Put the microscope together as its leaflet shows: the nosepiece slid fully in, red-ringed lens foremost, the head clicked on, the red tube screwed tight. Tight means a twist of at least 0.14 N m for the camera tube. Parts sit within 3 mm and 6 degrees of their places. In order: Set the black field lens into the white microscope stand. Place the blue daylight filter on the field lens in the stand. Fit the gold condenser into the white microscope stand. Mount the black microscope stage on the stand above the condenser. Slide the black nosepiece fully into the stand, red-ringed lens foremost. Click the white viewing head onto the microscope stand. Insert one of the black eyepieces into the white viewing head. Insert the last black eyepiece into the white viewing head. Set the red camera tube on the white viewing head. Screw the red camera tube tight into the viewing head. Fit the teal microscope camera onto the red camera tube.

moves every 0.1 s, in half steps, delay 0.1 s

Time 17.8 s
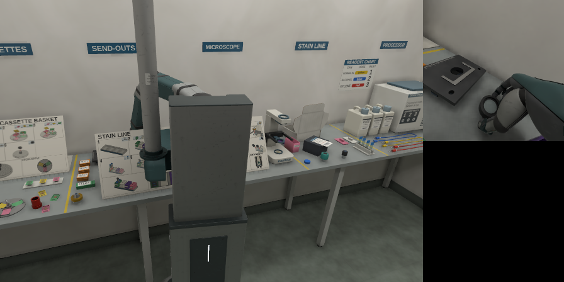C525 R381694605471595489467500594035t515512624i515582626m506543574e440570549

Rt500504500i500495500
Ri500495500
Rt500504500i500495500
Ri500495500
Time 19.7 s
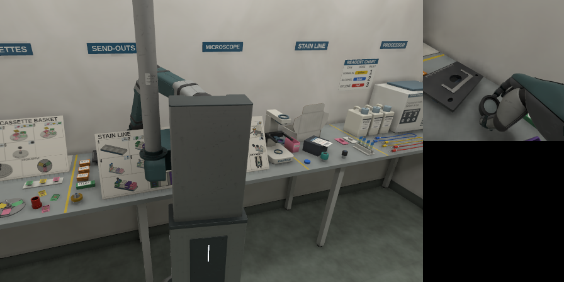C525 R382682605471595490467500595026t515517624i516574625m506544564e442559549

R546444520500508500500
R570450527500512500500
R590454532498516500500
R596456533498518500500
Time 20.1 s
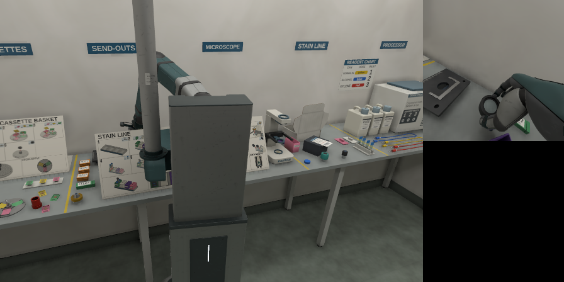C525 R396671611470595493476500597027t515517624i516574625m506545563e450547550

R597454530500518500500
R599454528500518498500
R600454524500518498500
R602454521500518500500
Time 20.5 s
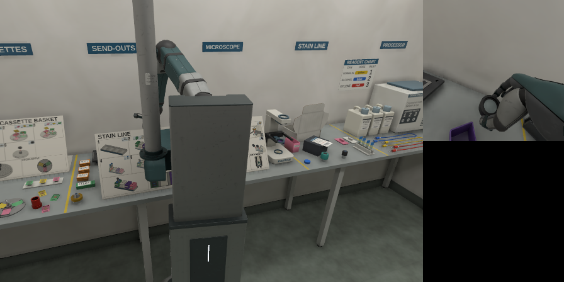C525 R414662616469595496488500599027t515517624i516574625m506545563e461536551

R603454517500518500500
R602454513500518498500
R602454511500518498500
R603454507500520500500
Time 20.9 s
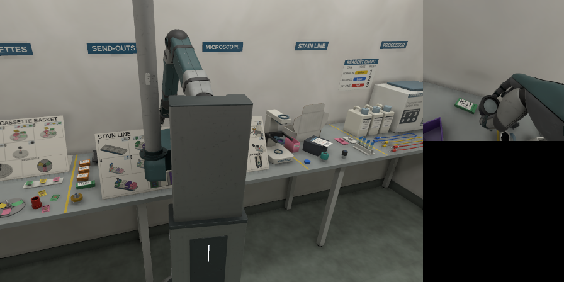C525 R436653619469595500501500600027t515518624i516574625m506545563e473526549

R602454503500520500500
R604454501500520500500
R603456497498520498500
R602456493498520498500
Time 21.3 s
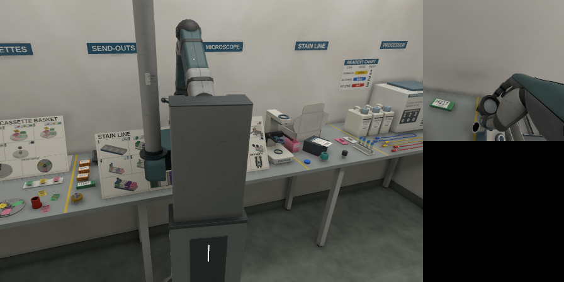C525 R460642620469595505518500598027t515518624i516574625m506545563e484517544

R604454488500520500500
R603454486500520500500
R603454483500520500500
R604456478500522498500
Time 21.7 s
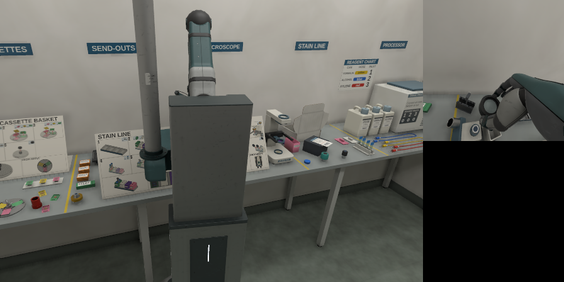C525 R478633617470595509531500595027t515518624i516574625m506545563e494509535

R603456476500522500500
R603456472500522500500
R602458468500522498500
R602460466500522498500
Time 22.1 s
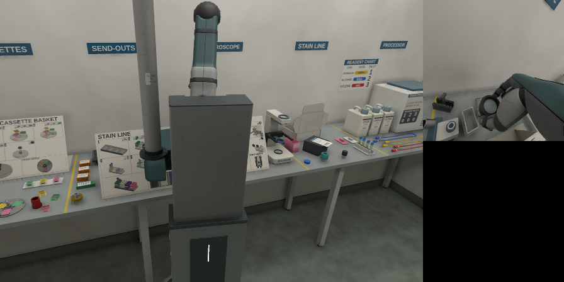C525 R500623612472595515546500589027t515518624i516574625m506545563e501503524

R578468473500518500500
R540484486
hold
hold
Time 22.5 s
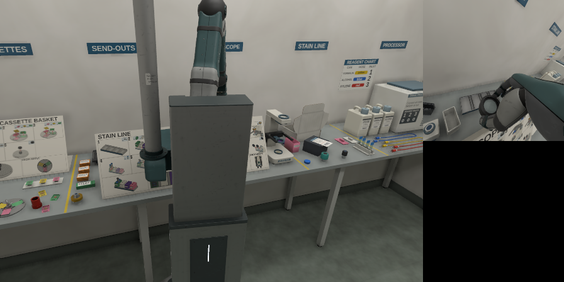C525 R512618607474595517555500583027t515518624i516574625m506545563e503500519

R504500501500500500500
R527494491500506500500
R563484478500516500500
R592486470500524500500
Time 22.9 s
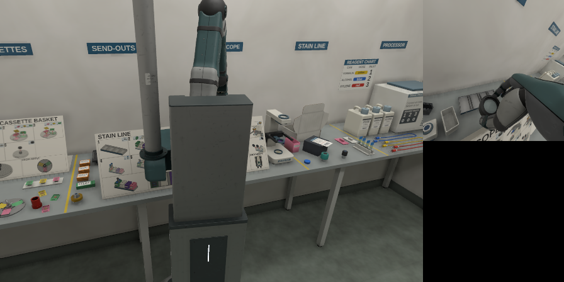C525 R519617605475595519560500580027t515518624i516574625m506545563e504500517

R606498470500526500500
R609514473500526500500
R608530479500524498500
R606542482500524498500
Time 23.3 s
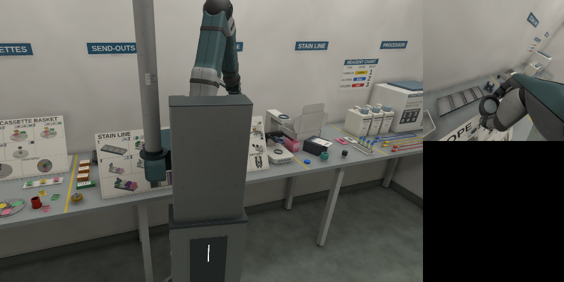C525 R538618601478595523572500569027t515518624i516574625m506545563e511501517

R605550482500522500500
R601556485500522500500
R597562486500520500500
R595566486500518498500
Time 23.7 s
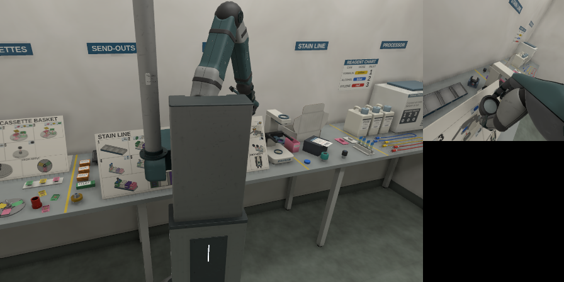C525 R558629598481595526582501557027t515518624i516574625m506545563e523508525

R593568486500518498500
R591570485502518498500
R589572485502516498500
R587574486500516498500
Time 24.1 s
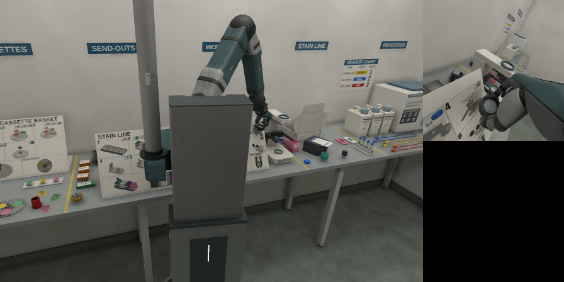C525 R577644595485595529589500546027t515518624i516574625m506545563e536519533

R584574484500514500500
R584574482500514500500
R582576480502514498500
R582578480502514498500
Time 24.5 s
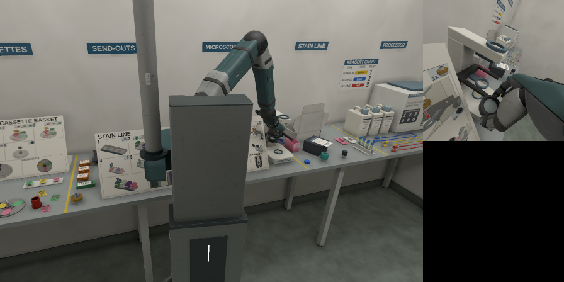C525 R597662592489595530594500535027t515518624i516574625m506545563e549534536

R580578481500514500500
R577576479500512500500
R572572480502512498500
R556566483502510498500
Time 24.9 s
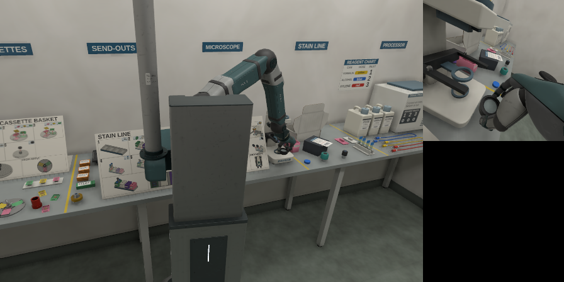C525 R612676589491595531596501527027t515518624i516574625m506545563e560551536

R534562487
R519552492
R507542497
R504528497
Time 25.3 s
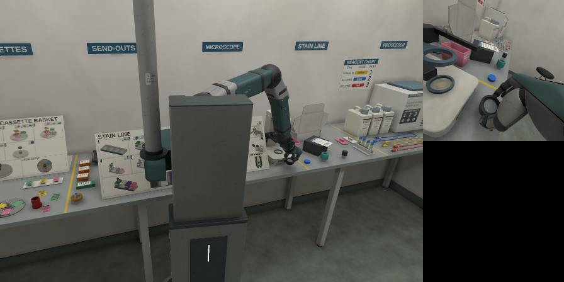C525 R618688587492595531597500524027t515518624i516574625m506545563e564562536

hold
hold
hold
hold
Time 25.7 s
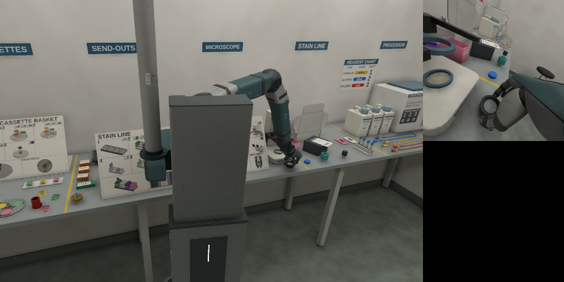C525 R619691587493595532597500524027t515518624i516574625m506545563e564564536

R500500500
R498502500
R498506500
R500508500
R500508500
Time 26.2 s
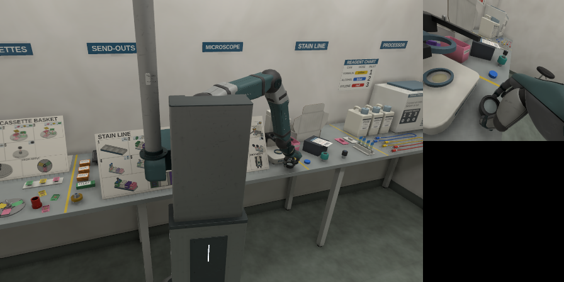C525 R618692587493595532597500524027t515518624i516574625m506545563e564565537

R500508500
R498508498
R498510498498500500500
R498508498
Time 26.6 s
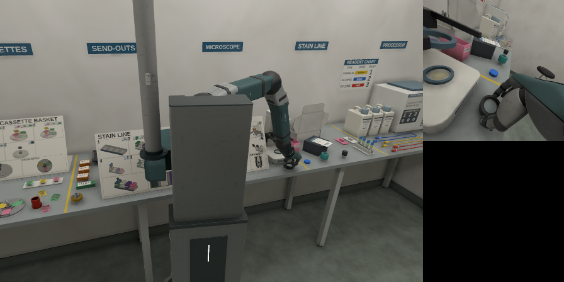C525 R618694587492595531597500524027t516518624i516574625m506545563e564566537

R500504500
R500502500500500500500
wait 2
Rt501510499i501491499
Rt500501500i500500501
Rt500498500i500502500
Rt500496500i500503500
R500502500t500490500i500510499m500499503
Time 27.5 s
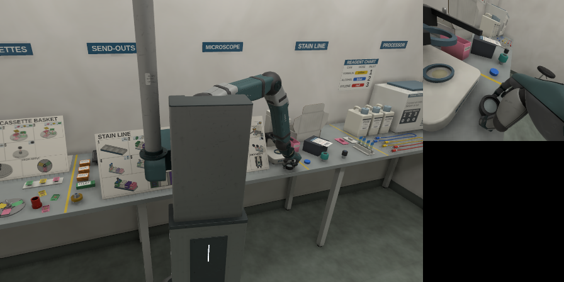C525 R618695587492595531597500524032t516514624i516577626m506545563e564567537

Ri500510499m500500506
Rt500495500i500508499m500500506
Ri500502500m500500506
Rm500499505
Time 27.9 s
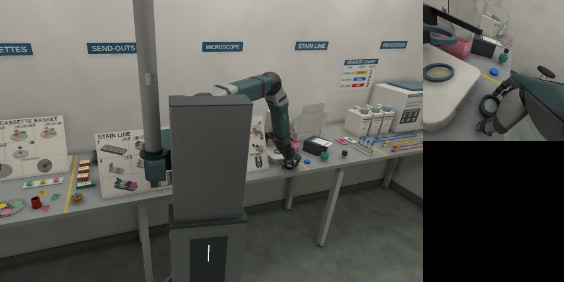C525 R618695587492595531597500524043t516507624i515587625m506544570e564567537

R500500500m500500504
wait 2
Rt499501500m500500501
hold
R500500500502502500500
R500500498506506501500
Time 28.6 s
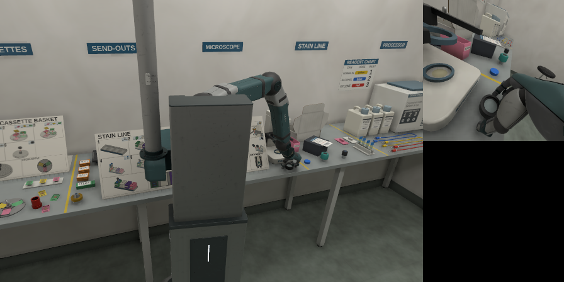C525 R618695587492595532597500524042t515508624i515586625m506544574e564567537

R498500498513512502500
R497502496516516501500
R497502496519518503500
R499502494521520504500
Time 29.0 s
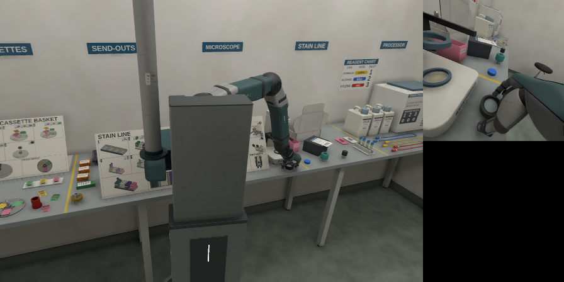C525 R618695587495590543599499513042t515508624i515586625m506544574e565568537

R499502494523520502500
R497502496525520501500
R497502496526518499500
R497504496526518499500
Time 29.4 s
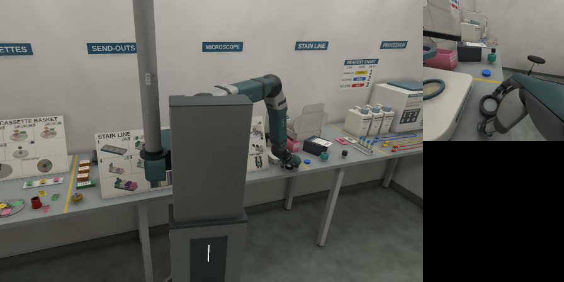C525 R618694587502581558600499498042t515508624i515586625m506544574e565571537

R497504496526516499500
R499504496528516497500
R499504496528514497500
R497504496528512497500
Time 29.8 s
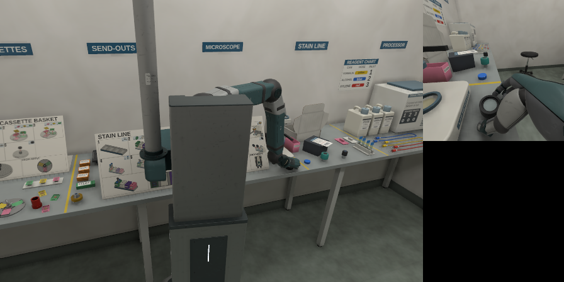C525 R618695586510568573599499486042t515508624i515586625m506544574e565576537

R498504498528510495500
R498504498526510495500
R500504498520508496500
R500502498514504497500
